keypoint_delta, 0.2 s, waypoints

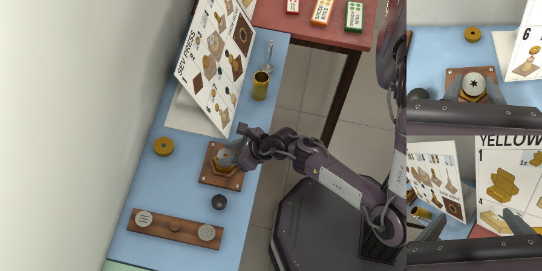R 191 1292 1431, -65 65 -40, -32 25 91, 110. L 73 1426 825, -64 72 27, 39 0 92, 44. Camera 1500, 1 85 53, 100 -1 0

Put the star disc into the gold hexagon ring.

R500500500501500501501500501 L500508500499499496502499504
